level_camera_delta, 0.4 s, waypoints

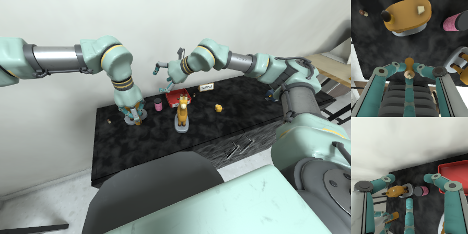R -62 325 482, -67 64 38, 61 76 -21, 71, tips 0 -44 147, 38 22 146, -38 22 147. L -162 379 315, -1 100 0, 58 0 82, 17, tips 0 16 146, 14 -8 146, -14 -9 146. Base. Camera 506, 0 78 63, 100 0 0

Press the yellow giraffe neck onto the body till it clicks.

R500500500t500500500i500501500m500500500 L489468539499610500485t500485493i482511489m518511489 B500500500
